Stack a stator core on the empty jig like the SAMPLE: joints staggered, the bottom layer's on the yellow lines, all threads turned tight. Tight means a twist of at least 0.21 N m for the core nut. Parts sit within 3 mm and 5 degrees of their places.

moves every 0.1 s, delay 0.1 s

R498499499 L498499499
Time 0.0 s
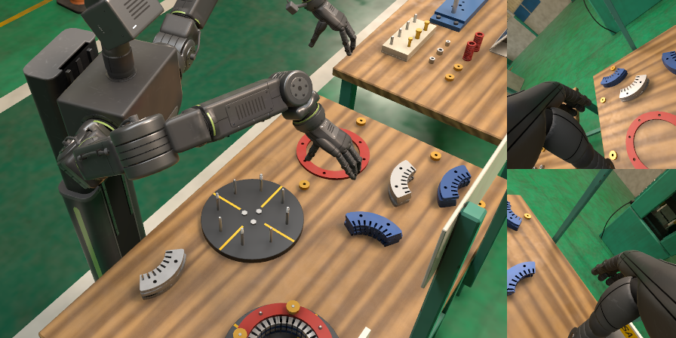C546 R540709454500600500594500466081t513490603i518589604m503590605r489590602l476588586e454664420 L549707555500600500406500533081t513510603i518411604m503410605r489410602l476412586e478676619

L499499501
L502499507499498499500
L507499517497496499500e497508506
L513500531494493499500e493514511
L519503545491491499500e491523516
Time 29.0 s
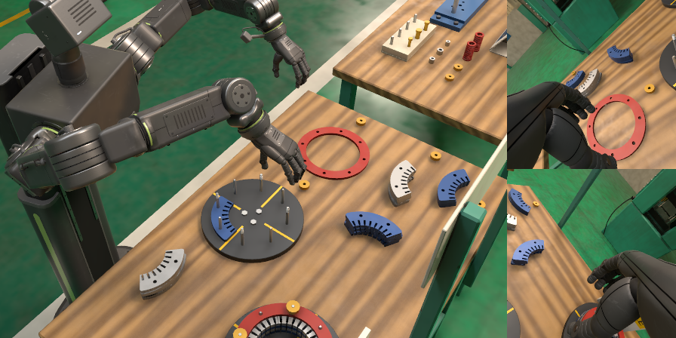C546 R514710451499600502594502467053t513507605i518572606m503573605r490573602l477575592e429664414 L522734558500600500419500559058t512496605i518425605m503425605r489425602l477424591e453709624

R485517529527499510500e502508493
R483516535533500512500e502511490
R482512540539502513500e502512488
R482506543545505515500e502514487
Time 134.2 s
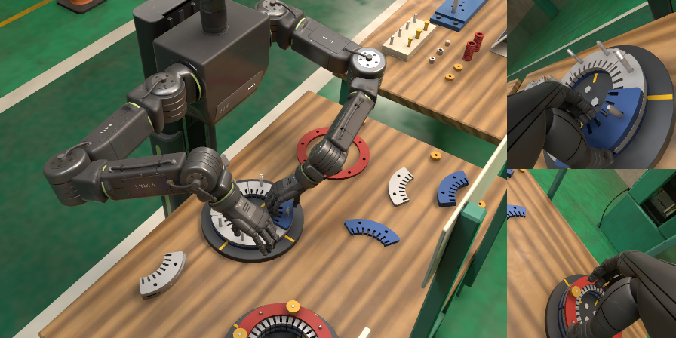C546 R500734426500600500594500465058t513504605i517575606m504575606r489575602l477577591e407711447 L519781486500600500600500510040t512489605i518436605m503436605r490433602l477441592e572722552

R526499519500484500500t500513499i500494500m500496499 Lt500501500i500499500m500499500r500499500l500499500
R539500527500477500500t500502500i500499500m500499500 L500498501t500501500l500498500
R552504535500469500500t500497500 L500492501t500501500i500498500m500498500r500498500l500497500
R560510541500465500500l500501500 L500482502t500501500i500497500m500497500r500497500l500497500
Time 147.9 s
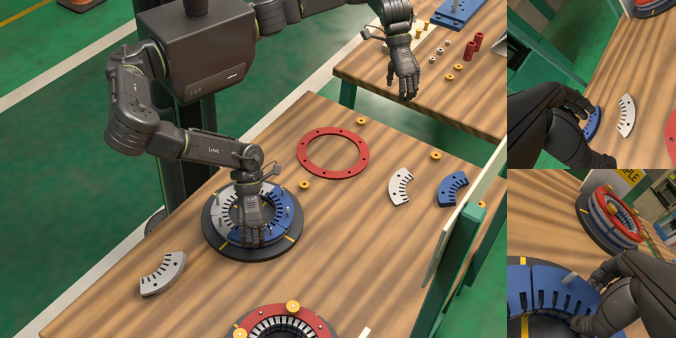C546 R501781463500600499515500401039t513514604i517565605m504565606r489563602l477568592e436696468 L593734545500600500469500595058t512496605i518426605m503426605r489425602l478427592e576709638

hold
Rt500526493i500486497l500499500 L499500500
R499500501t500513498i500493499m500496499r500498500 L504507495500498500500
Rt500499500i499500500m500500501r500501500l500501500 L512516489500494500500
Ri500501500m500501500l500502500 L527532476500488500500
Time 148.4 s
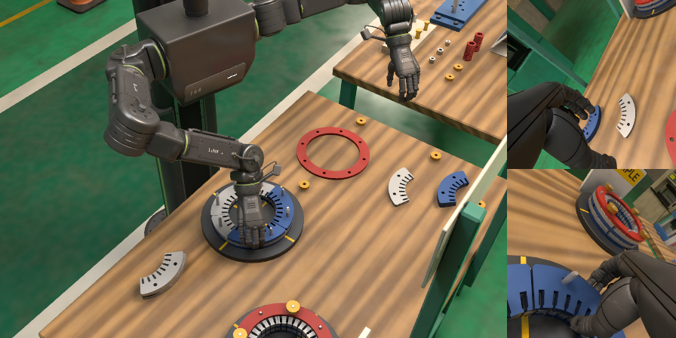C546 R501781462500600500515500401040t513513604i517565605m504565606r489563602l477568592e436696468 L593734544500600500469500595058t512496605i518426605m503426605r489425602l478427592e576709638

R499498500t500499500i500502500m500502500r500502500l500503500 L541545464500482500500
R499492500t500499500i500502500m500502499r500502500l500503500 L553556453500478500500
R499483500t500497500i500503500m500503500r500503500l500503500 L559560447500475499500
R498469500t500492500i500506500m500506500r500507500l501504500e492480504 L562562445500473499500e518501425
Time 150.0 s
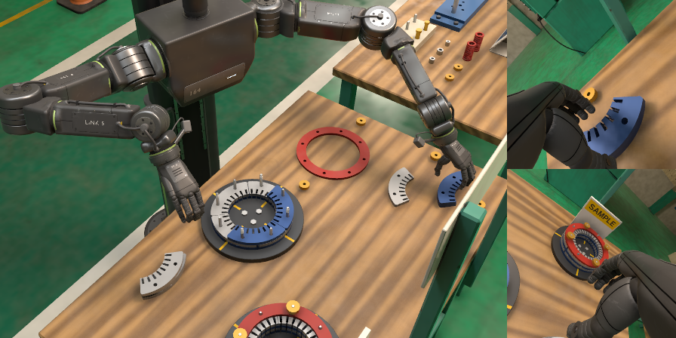C546 R462735448501600500564499423054t513506605i517573605m504572606r489572602l477575592e373697484 L632782510500600500422500563058t512496605i518426605m503426605r489425602l478427592e584715590

R461499486500484501500
R478500492
hold
hold
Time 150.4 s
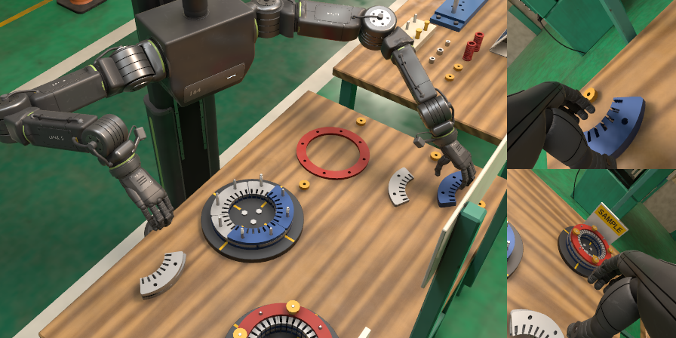C546 R447734442500600500578500438054t513506605i517573605m504572606r489572602l477575592e365708490 L632782510500600500422500563058t512496605i518426605m503426605r489425602l478427592e584715590

hold
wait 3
L500499501
R500500502 L501499502
hold
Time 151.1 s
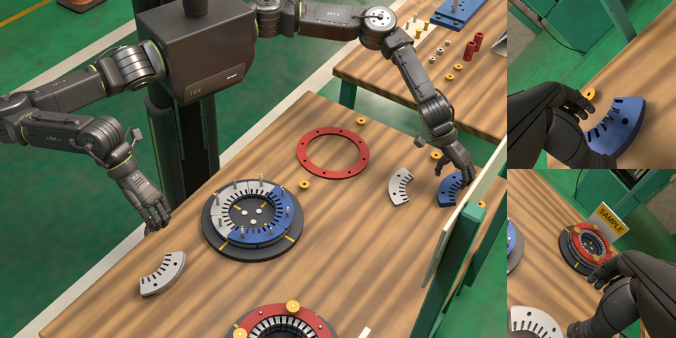C546 R446734441500600500579500439054t513506605i517573605m504572606r489572602l477575592e364709490 L632782510500600500422500563058t512496605i518426605m503426605r489425602l478427592e584715590

hold
R500499501
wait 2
L500502501500499500500
L500505502500497500500
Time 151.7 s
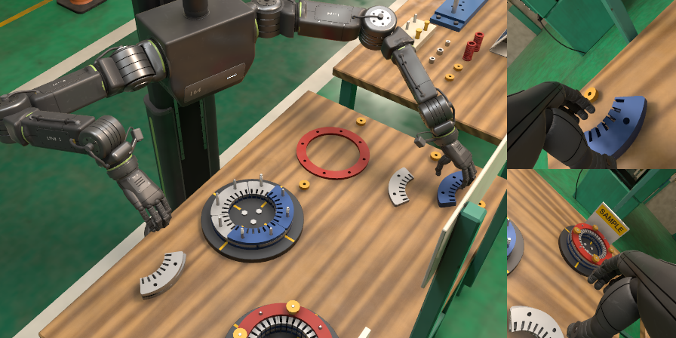C546 R447734442500600500579500439054t513506605i517573605m504572606r489572602l477575592e364709490 L633782510500600500422500563058t512496605i518426605m503426605r489425602l478427592e584715591

L500511502
L500515502
L500515501
L500512501
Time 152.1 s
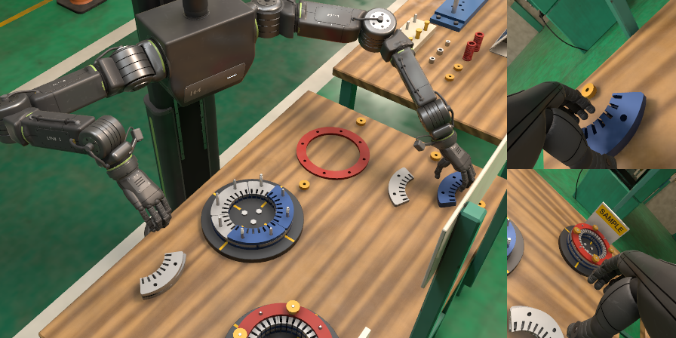C546 R447734442500600500579500439054t513506605i517573605m504572606r489572602l477575592e364709490 L633785510500600500421500561058t512496605i518426605m503426605r489425602l478427592e584717590

hold
L499503501
hold
hold
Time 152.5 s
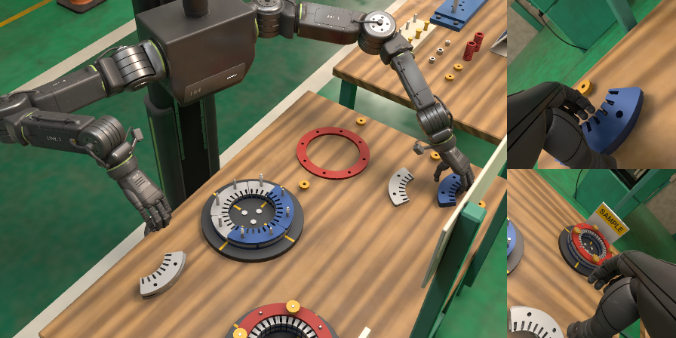C546 R447734442500600500579500439054t513506605i517573605m504572606r489572602l477575592e364709490 L633788510500600500421500561058t512496605i518426605m503426605r489425602l478427592e584718589

hold
Lt500497500i500502500m500503500r500503500l499500500
Lt500495500i500505500m500505500r500505500l499502500
Lm500505500r500505500l499502499
Lt500495500i500505500m500505500r500505500
Lt500496500i500505500m500505500r500499500
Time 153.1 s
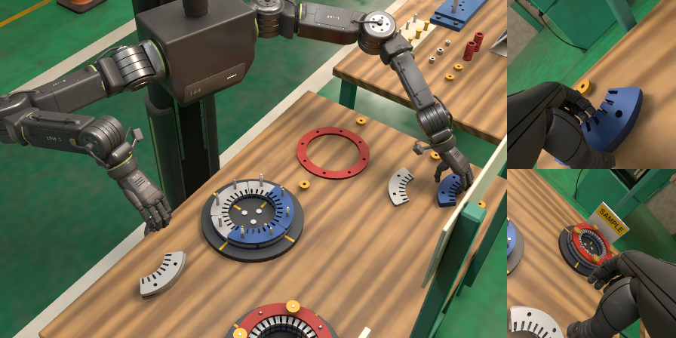C546 R447734442500600500579500439054t513506605i517573605m504572606r489572602l477575592e364709490 L633788510500600500421500561050t512492605i518430605m503430606r489429602l477430593e584718589

Lt500496500i500505500m500505500l500503500
Lt500501500i500505500m500503500r500498500l500506500
Lt500494499i500503499m500502499r500501500l500507500
Lt501483498i500507499m500504499r500502500
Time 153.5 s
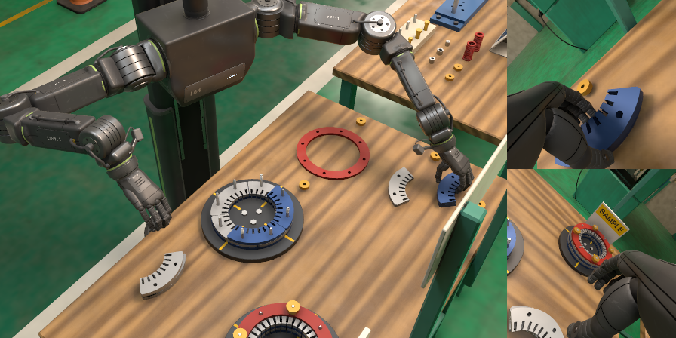C546 R447734442500600500579500439054t513506605i517573605m504572606r489572602l477575592e364709490 L633788510500600500421500561044t512491605i518434606m503434606r489428602l477433592e584718589

Lt502472494i500511498m500506498r500503500
L498497501t502472494i500513498m500507498r500504500
L492492500500501500500t502472493i499515497m500510498l500502500
L483483500500503500500t502473493i499516497r500504500
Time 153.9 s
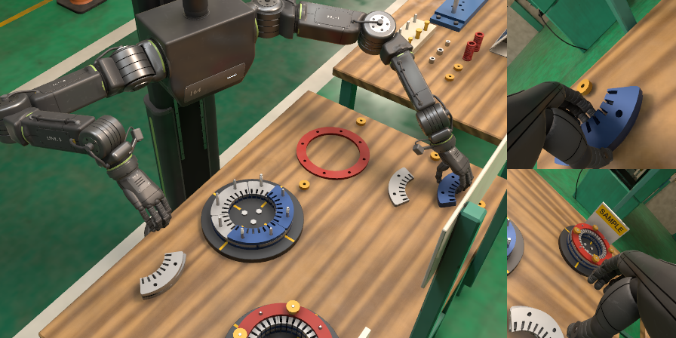C546 R447734442500600500579500439054t513506605i517573605m504572606r489572602l477575592e364709490 L633788510500600500421500561041t513487604i518434605m503434605r489430602l477437592e584718589

L466467499500506499500
L448452499500508499500
L432445498500511500500
L422445498500513500500e501477522
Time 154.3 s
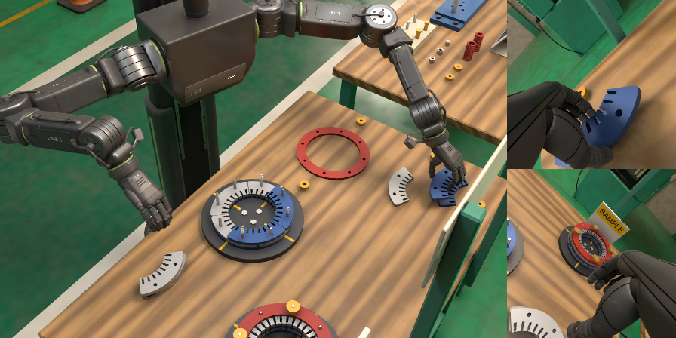C546 R447734441500600500579500439054t513506605i517573605m504572606r489572602l477575592e364709490 L627783510500600500423500564040t513487605i517434605m503434606r489432602l477439592e585714595

L417457497500514501500e500482516
L416471497500515501500e499485508
L415485497500515501500
L415493497500515500500
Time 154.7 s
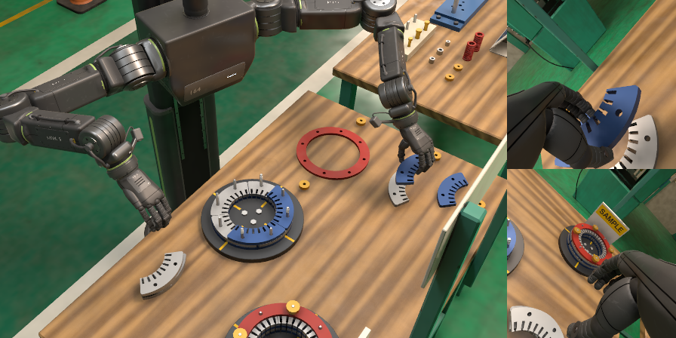C546 R447734442500600500579500439054t513506605i517573605m504572606r489572602l477575592e364708490 L599766509501600500434500575040t514487605i517434605m503434606r489432602l477439592e585708601

L415496497500514500500t500473493
L415498498500514501500
L415498498500515501500e498495473
L415499498500515501500
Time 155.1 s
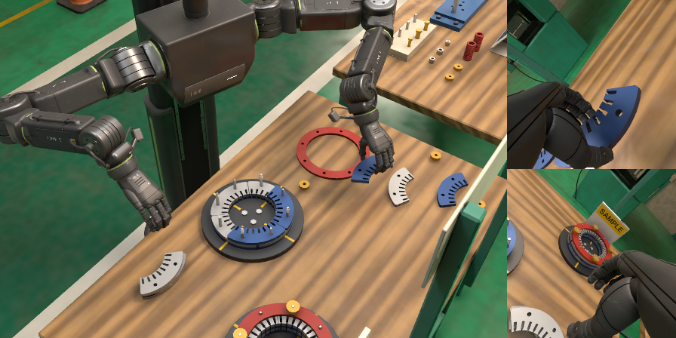C546 R447734441500600500579500439054t513506605i517573605m504572606r489572602l477575592e365709490 L572765508501600500446501584040t513487605i517434605m503434606r489432602l477439592e585707598

L415499497500515501500
L415499497501514501500
L415499497500515500500t499473493i501516497e486496445
L415498498500515500500e480486440
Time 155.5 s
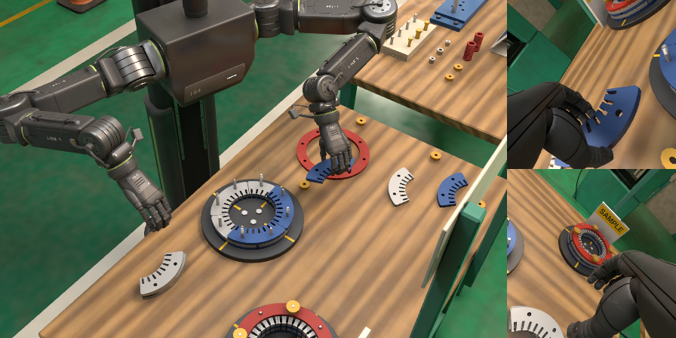C546 R447734441500600500579500439054t513506605i517573605m504572606r489572602l477575592e364709490 L545765506501600500461500592040t513487605i517434605m503434606r489432602l477439592e583706586

L415498498500515500500e471474435
L416498498500514501500e461466433
L421500498500513501500e456468437
L429502499500512501500e455473445
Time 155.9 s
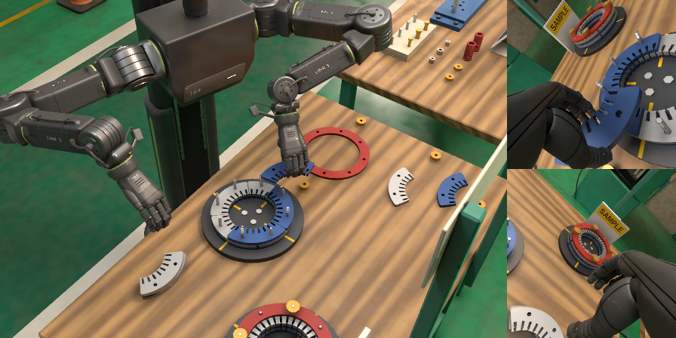C546 R447734441500600500579500439054t513506605i517573605m504572606r489572602l477575592e364708490 L518765505501600500476500597040t512487604i518434605m503434606r489431602l477439592e575700566

L445506500500510500500e458482456
L462509501500507500500e469491469
L479509501e482498482
Le493501492
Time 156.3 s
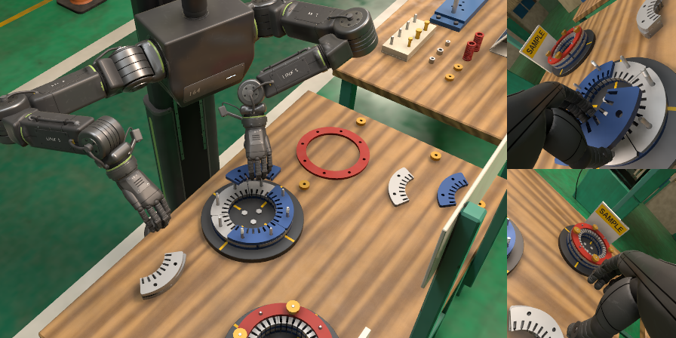C546 R446734441500600500579500439054t513506605i517573605m504572606r489572602l477575592e364708490 L498767504501600500488500599040t512487604i518434605m503434606r490431602l477439592e561693550

hold
hold
hold
hold
L500500502500501500500
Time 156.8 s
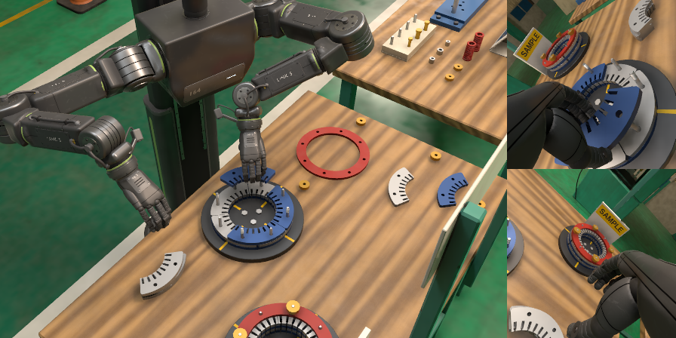C546 R447734441500600500579500439054t513506605i517573605m504572606r489572602l477575592e364708490 L495768504500600500489500599040t512487604i518434605m503434606r490431602l477439592e559693548

L501501502
L501503502
L501505501
L501506501
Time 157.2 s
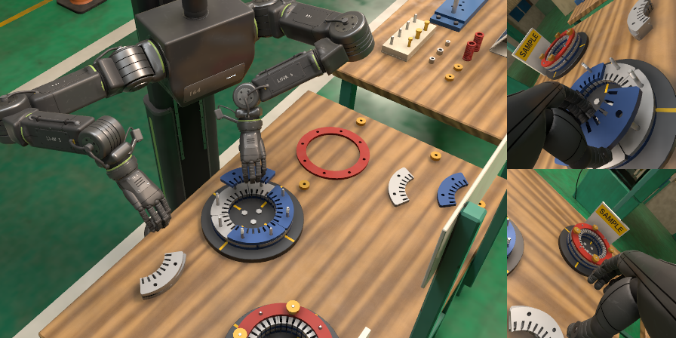C546 R446734441500600500579500439054t513506605i517573605m504572606r489572602l477575592e364708490 L495769504500600500490500600040t512487604i518434605m503434606r490431602l477439592e559694548

L500506501
L500505501
L500505502
L500506502
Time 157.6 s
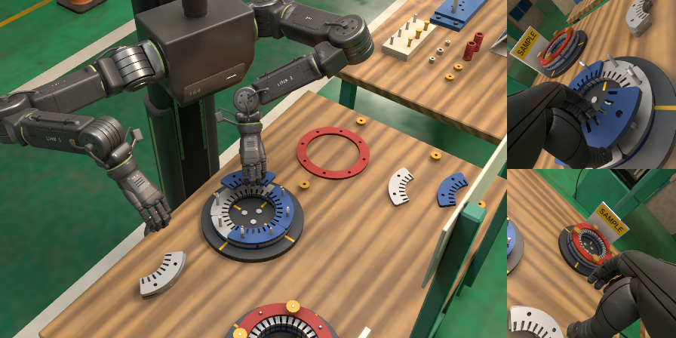C546 R447734441500600500579500439054t513506605i517573605m504572606r489572602l477575592e364708490 L496772504500600500490500600040t512487604i518434605m503434606r490431602l477439592e559696547

L500506502
L500506501
L500506501t502473493m501510497
L500506502e499503498
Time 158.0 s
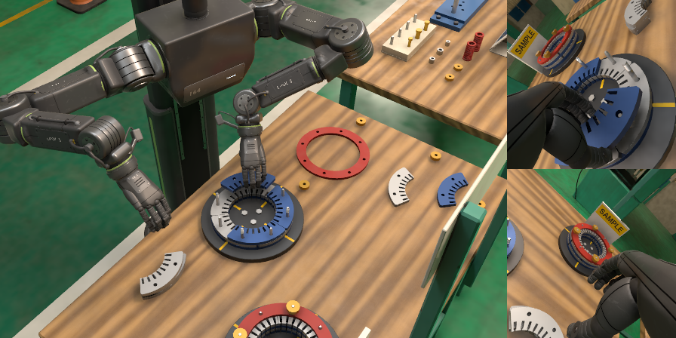C546 R447734441500600500579500439054t513506605i517573605m504572606r489572602l477575592e364708490 L496774504500600500490500600040t512487604i518434605m503434606r489431602l477439592e559698546

L500506502e499503498
L500505502e498503498
L500506502e501505499
L500506502e501505499
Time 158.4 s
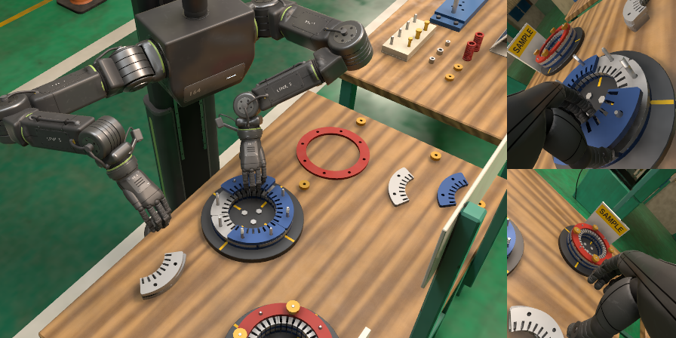C546 R447734441500600500579500439054t513506605i517573605m504572606r489572602l477575592e364708490 L496777504501600500490500600040t512487604i518434605m504434605r490431602l477439592e559699546

L500506502e501505499
L500506502e499505498
L500506502e499504498
L500506502
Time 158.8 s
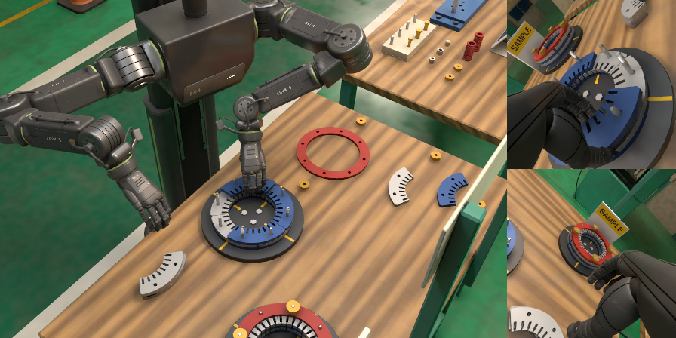C546 R447734441500600500579500439054t513506605i517573605m504572606r489572602l477575592e364708490 L496779504500600500490500600040t512487605i518434605m504434605r490431602l477439592e559701545

L500505502
L500503502
hold
hold
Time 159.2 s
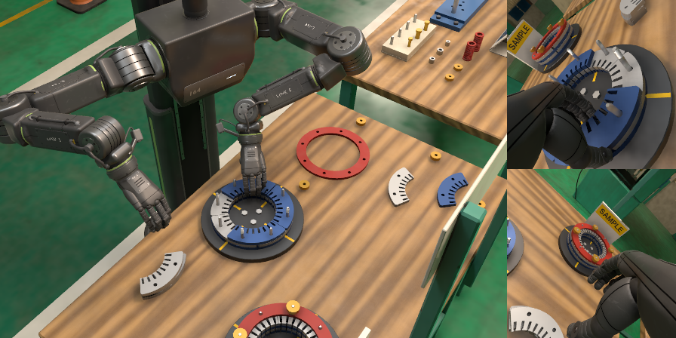C546 R447734441500600500579500439054t513506605i517573605m504572606r489572602l477575592e364708490 L496781504500600500490500600040t512487605i518434605m504434605r490431602l477439592e559702545

L500499501
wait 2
L500500501t501486498i500508499m500505499r500502500
Lt500499500i500500501m500500501r500501500
Lt500501500i500499500m500499500r500499500l500499500
Lt500501500i500498500m500498500r500498500l500498500
L500500502t500501500m500498500r500497500l500497500
Lt500502500i500497500m500497500r500497500l500496500
Lt500508500i500492500m500492500r500492500l500488500
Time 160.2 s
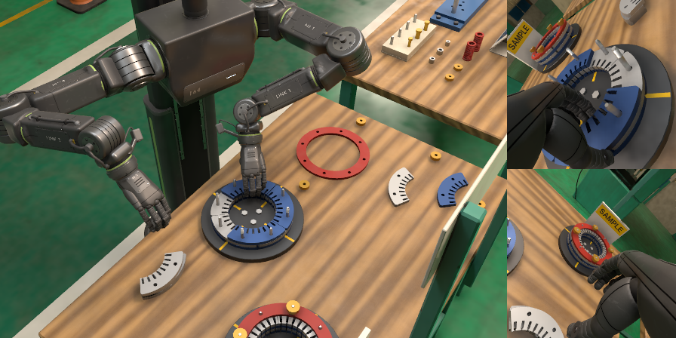C546 R446734441500600500579500439054t513506605i517573605m504572606r489572602l477575592e364708490 L496781504501600500490500600046t512490605i518432606m504432606r490429602l476437592e559703544

Lt500507500m500494500r500494500l500488500
Lt500504500i500497500r500498500
Lr500502500l501497499
hold
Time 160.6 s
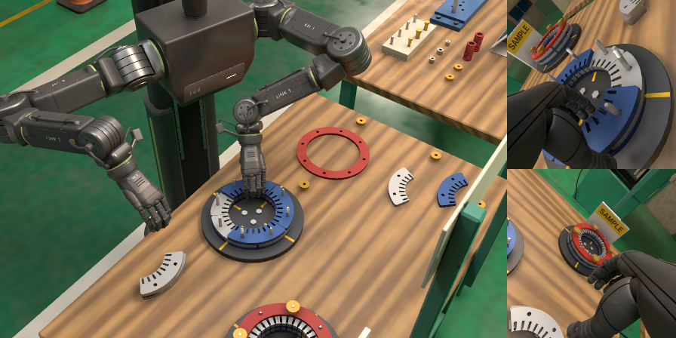C546 R446734441500600500579500439054t513506605i517573605m504572606r489572602l477575592e364708490 L496782504501600500490500600059t512497605i518425606m504425606r490423602l476424591e559703544

hold
L500495501
L500488501
L503476501
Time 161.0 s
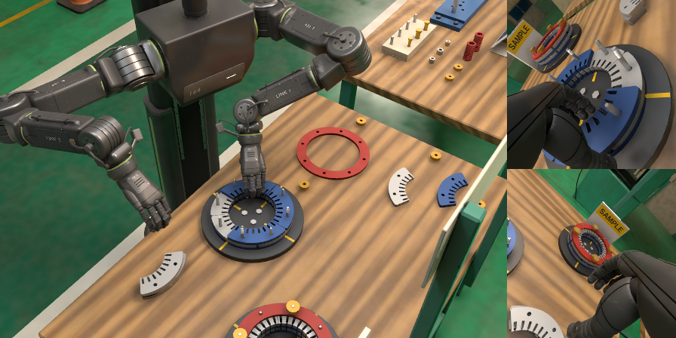C546 R447734441500600500579500439054t513506605i517573605m504572606r489572602l477575592e364708490 L496781504500600500490500600059t512497605i518425606m504425606r490425602l478425592e559703545

L508463502500499500500e506471514
L521458503500497500500e515467525
L538462504500494500500e524470537
L556473504500490500500e532480547
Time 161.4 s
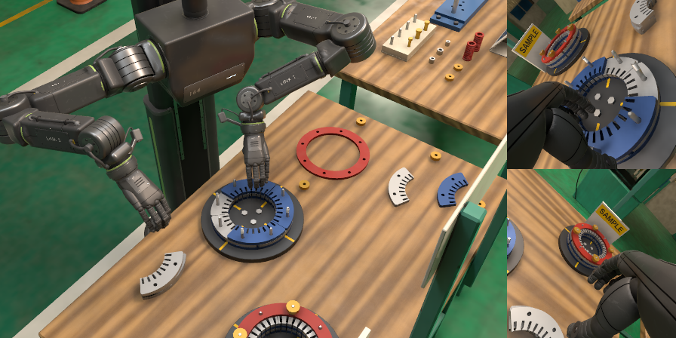C546 R446734441500600500579500439054t513506605i517573605m504572606r489572602l477575592e364708490 L499770504501600500488500599059t512497605i518425606m504425606r490425602l478425592e561695548

L570485505500488500500e536490555
L579494505500486500500e536497559
L582498506500486500500e532502560
L584499506500485500500e526504558
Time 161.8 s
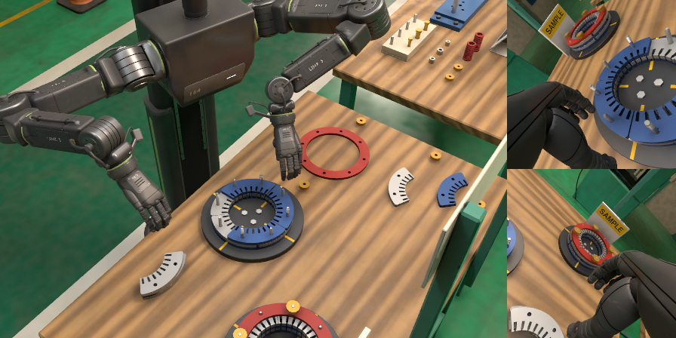C546 R447734441500600500579500439054t513506605i517573605m504572606r489572602l477575592e364708490 L518765505500600500477500597059t512497605i518425606m504425606r490425602l478425592e572690565

L584499506500485500500e521505555
L584499505500485499500e516506549
L584499505500485499500e515515547
L585500505500485499500
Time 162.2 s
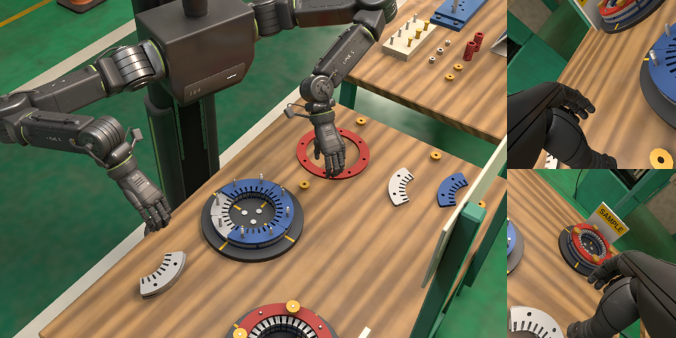C546 R446734441500600500579500439054t513506605i517573605m504572606r489572602l477575592e364709490 L548765507499600500460499592059t512497605i518425606m504425606r490425602l478425592e580692584

L585500506499485499500
L585500506499486499500
L585499506500486499500e504514521
L584499505500485499500e503513514
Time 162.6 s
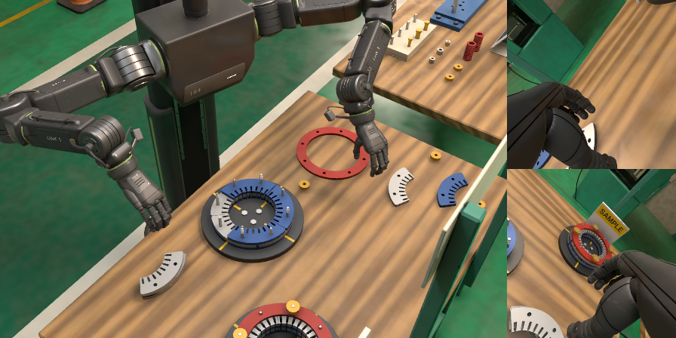C546 R447734442500600500579500439054t513506605i517573605m504572606r489572602l477575592e364708490 L576765508500600500446500584059t512497605i518425606m504425606r490425602l478425592e583697596

L584500505500485499500
L584506504500485499500
L585517505500485499500
L582530504499486499500
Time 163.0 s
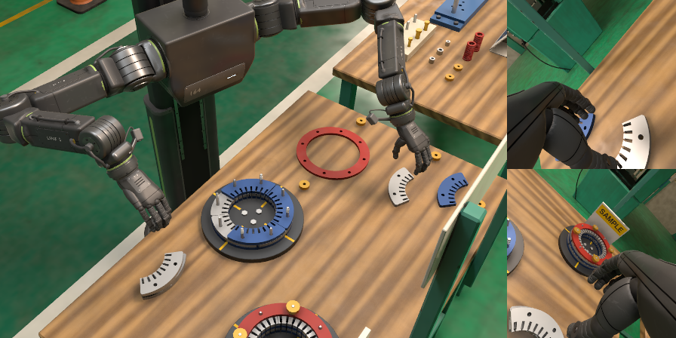C546 R447734442500600500579500439054t513506605i517573605m504572606r489572602l477575592e364709490 L603766509499600501433499574059t512497605i518425606m504425606r490425602l478425592e584701600

L577543504499486499500e500522471
L565546503499488499500
L548540503500491499500
L530527501
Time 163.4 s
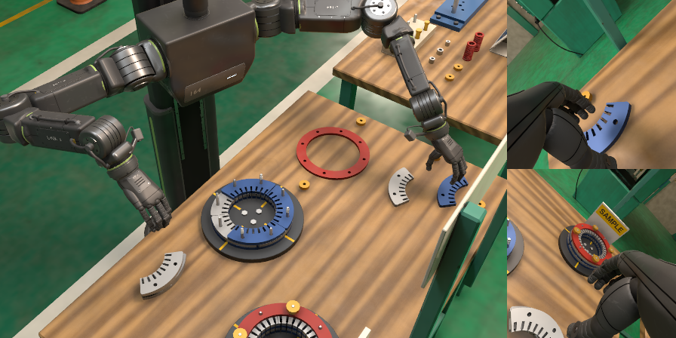C546 R447734441500600500579500439054t513506605i517573605m504572606r489572602l477575592e364709490 L628779510499600500423499563059t512497605i518425606m504425606r490425602l478425592e584707593

L515515500
L505506499499499499500
hold
hold
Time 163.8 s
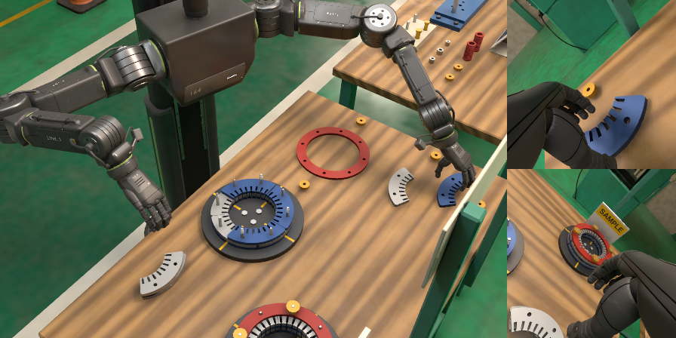C546 R447734442500600500579500439054t513506605i517573605m504572606r489572602l477575592e364709490 L633784511499600500421499561059t512497605i518425606m504425606r490425602l478425592e584712588

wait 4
L499499500
hold
hold
hold
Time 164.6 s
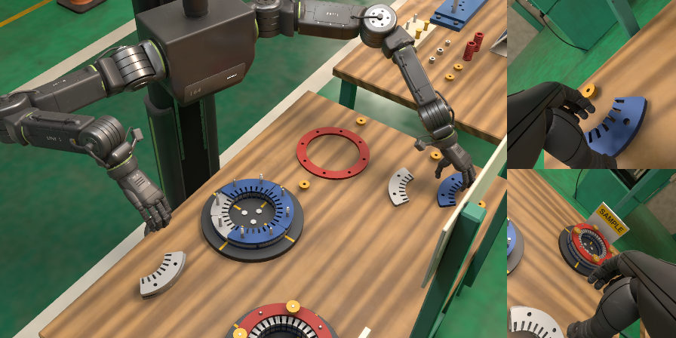C546 R447734442500600500579500439054t513506605i517573605m504572606r489572602l477575592e364709490 L633784510500600500420500561059t512497605i518425606m504425606r490425602l478425592e584712588

L499502502500498500500
L499505503500496500500
L499510503
L499514502
L499514501
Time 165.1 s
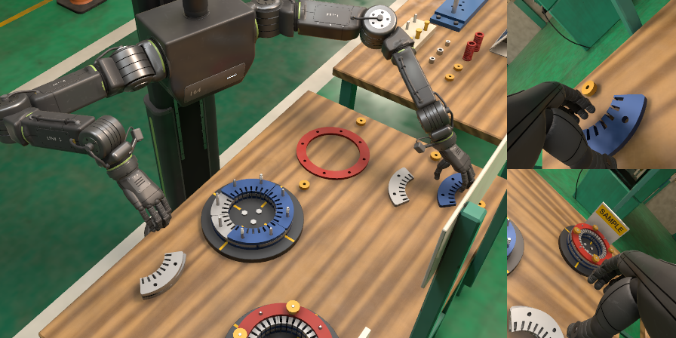C546 R447734442500600500579500439054t513506605i517573605m504572606r489572602l477575592e364709490 L633786511500600500419500558059t512497605i518425606m504425606r490425602l478425592e584713587

L499511501
L499506501
hold
hold
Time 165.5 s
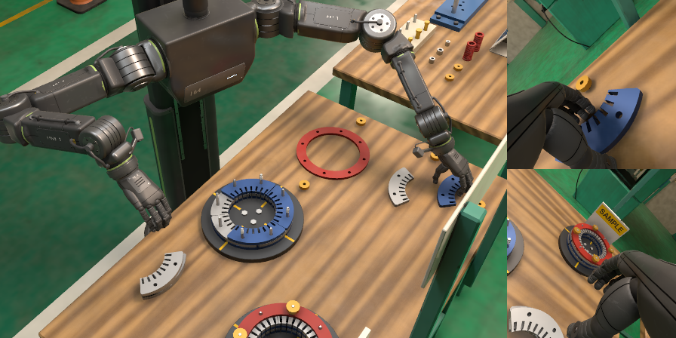C546 R447734441500600500579500439054t513506605i517573605m504572606r489572602l477575592e364709490 L633790511500600500418500558059t512497605i518425606m504425606r490425603l478425592e584715586

hold
hold
hold
L500499501
L500499502
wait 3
Lt500498500i500501500m500503500r500502500l499502500
Lt500496500i500503500m500505500r500504500l499504500
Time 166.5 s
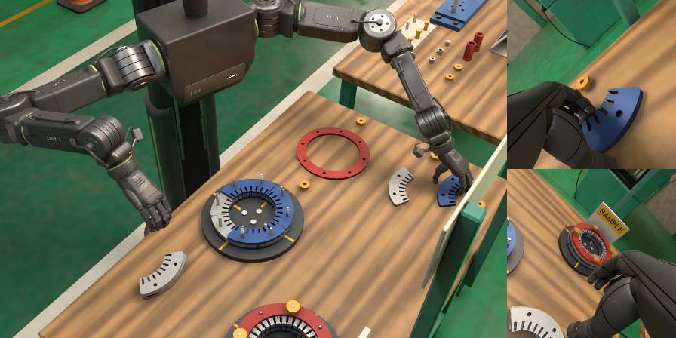C546 R447734442500600500579500439054t513506605i517573605m504572606r489572602l477575592e364709490 L633790511500600500418500558059t512497605i518425606m504425606r490425603l478425592e584715586

Li500503500r500504500l499503500
Lt500496500i500504500m500505500r500505500l500500499
Lt500496500i500504500m500506500r500499500l500498498
Lt500496500i500504500m500506500r500499500
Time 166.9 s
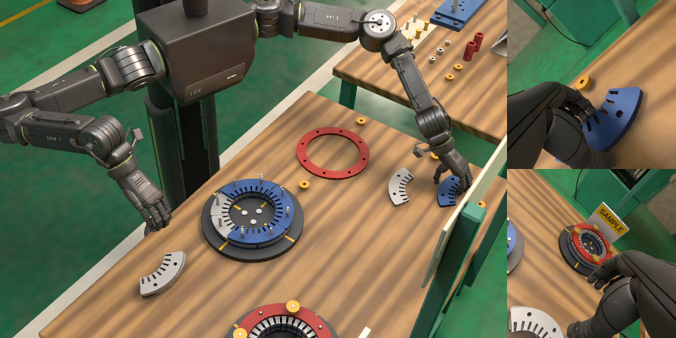C546 R447734442500600500579500439054t513506605i517573605m504572606r489572602l477575592e364709490 L633790511500600500418500558051t512493605i518429606m504430606r490428603l477432593e584715586

Lt500496500i500504500m500501499l499494498
Lt500496500i500505500
Lt500501500i500505500
Lt500496499i500503499m500503499l500501500
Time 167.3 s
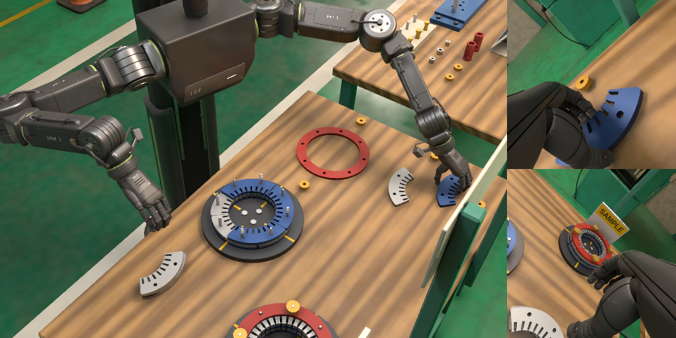C546 R447734442500600500579500439054t513506605i517573605m504572606r489572602l477575592e364709490 L633790511500600500418500558044t513490605i518433606m504433605r490427603l477425591e584715586

Lt501484498i499507499m500505500r500501500
Lt502474495i499512498m500507499r500503500l500503501
L498498500t502472494i500513498m500507499l500503501
L493492498500498500500t502473493i500516497m500510498r500503499l500502500
L483482495500497500500r500504499
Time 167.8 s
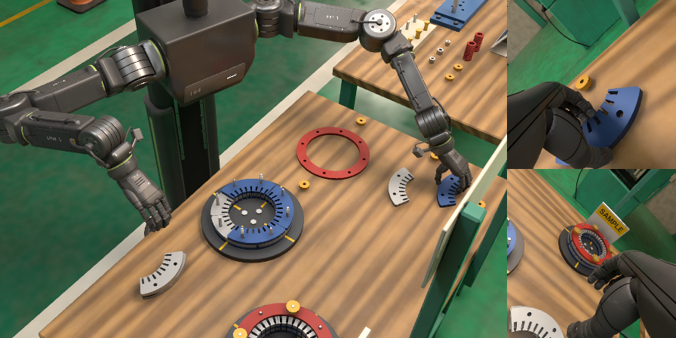C546 R447734442500600500579500439054t513506605i517573605m504572606r489572602l477575592e364709490 L633790511500600500418500558041t513487605i518434605m504433605r490430603l477429592e584715586

L466466489500493500500e500476502
L449452484500490499500m500511497l500501500
L433444478500487499500
L424444475500485500500e493467483
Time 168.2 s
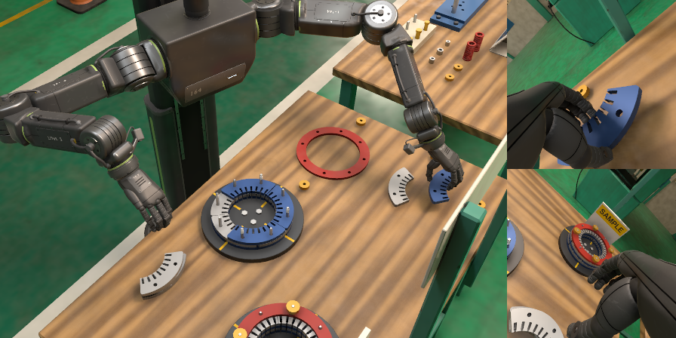C546 R447734442500600500579500439054t513506605i517573605m504572606r489572602l477575592e364709490 L622780507500600500414500551040t513487605i518434605m503434606r490431602l477430592e584709587

L420456473500485500500e490473472
L419470473500484500500e486478461
L418484473500484500500e481482451
L418492473500484501500e472476442
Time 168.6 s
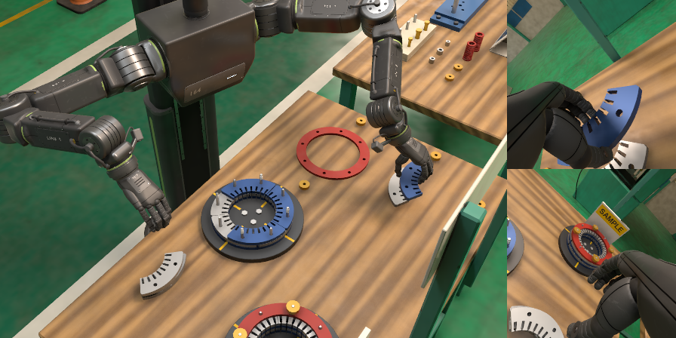C546 R447734441500600500579500439054t513506605i517573605m504572606r489572602l477575592e364709490 L600768499500600500407500538040t513487605i517434605m503434605r490432602l477430592e581700581

L417496474501484501500e460468435
L418498474501484500500e447462431
L422498476501484500500e440465434
L430498478500485500500e444478444
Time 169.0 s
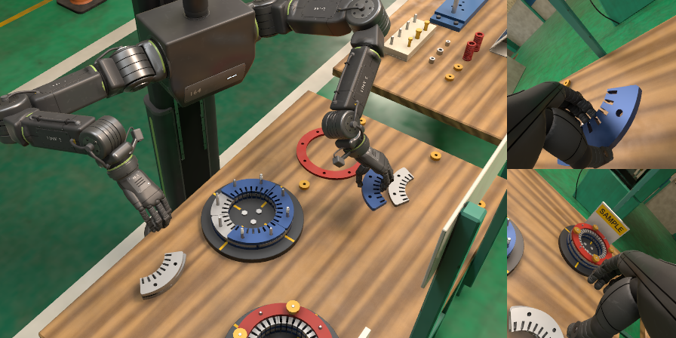C546 R447734441500600500579500439054t513506605i517573605m504572606r489572602l477575592e364709490 L574767490500600500402500521040t513487605i517434605m503434605r490432602l477430592e570691562

L446498483500488500500e457491459
L462498489500492500500
L479498494
L490498498t500474493l500501500
